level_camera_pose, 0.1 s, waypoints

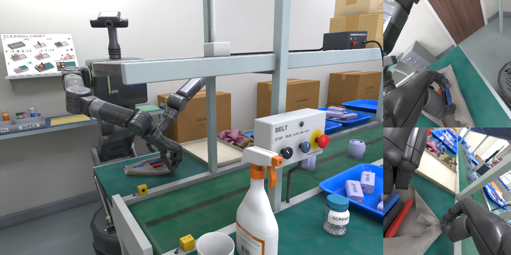R -94 424 959, 2 100 1, 95 -2 30, 0, tips 16 36 123, 23 47 124, 5 43 123, -10 43 56, -22 42 51. L -169 398 1111, -1 100 -1, 79 2 61, 41, tips 15 -19 124, 24 -75 125, 6 -75 125, -10 -40 66, -21 -39 59. Base. Camera 461, -1 27 96, 100 5 0
R476606490502600501595498530000t500500500i500500500m500500500r500500500l500500500 L458600528499600499579502561041t500500500i500500500m500500500r500500500l500500500 B500500500

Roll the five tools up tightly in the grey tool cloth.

R477606490t501513495i498493497m500496497l501499501 L456601527498600499588503548041r500499500l501500499
